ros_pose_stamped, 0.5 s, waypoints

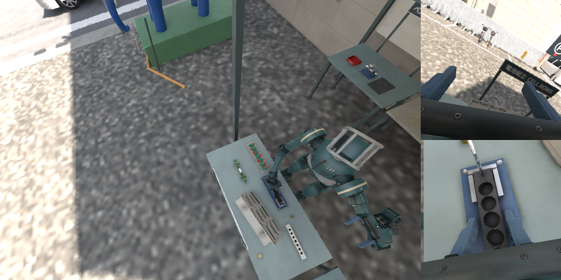R 409 38 38, -2 62 -79, 100 2 0, 46. L 316 400 646, 99 8 -7, 9 -96 28, 110. Base. Camera 879 149 1743, -5 -45 -89, -93 34 -12
right_pose: {position: {x: 0.4093, y: 0.0376, z: 0.0380}, orientation: {x: -0.661, y: -0.676, z: -0.226, w: 0.235}}
right_gripper: {position: 0.0456}
left_pose: {position: {x: 0.3160, y: 0.4003, z: 0.6458}, orientation: {x: 0.719, y: 0.132, z: 0.678, w: 0.071}}
left_gripper: {position: 0.1100}
base: {forward: 0.0000, left: 0.0000, turn_left: 0.000}

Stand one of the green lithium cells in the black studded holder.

right_pose: {position: {x: 0.4102, y: 0.0213, z: 0.1358}, orientation: {x: -0.661, y: -0.676, z: -0.226, w: 0.235}}
left_pose: {position: {x: 0.3159, y: 0.4002, z: 0.6458}, orientation: {x: 0.719, y: 0.132, z: 0.678, w: 0.071}}
base: {forward: -0.0001, left: -0.0001, turn_left: 0.000}
